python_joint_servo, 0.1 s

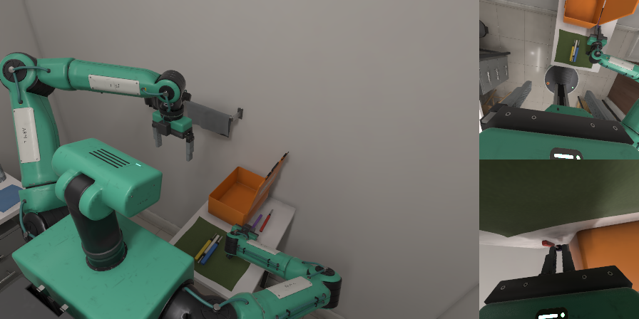R joints 68 32 -106 105 0 -71 -77, 652 -105 35, 86 1 -51, -1 100 0, 12. L joints 155 31 -115 108 -36 89 -116, 408 114 530, 0 0 -100, 0 -100 0, 110. Torso joints 653. Base. Camera -138 -368 1063, 72 33 -61, 49 -87 10
right.servo_j([1.194, 0.553, -1.846, 1.826, 0.005, -1.243, -1.341])
right.gripper.move(0.012)
left.servo_j([2.702, 0.542, -2.013, 1.884, -0.626, 1.558, -2.030])
left.gripper.move(0.110)
torso.move(0.653)
base.move(0.000, 0.000, 0.000)

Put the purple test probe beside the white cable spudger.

right.servo_j([1.186, 0.576, -1.850, 1.916, -0.018, -1.316, -1.337])
right.gripper.move(0.000)
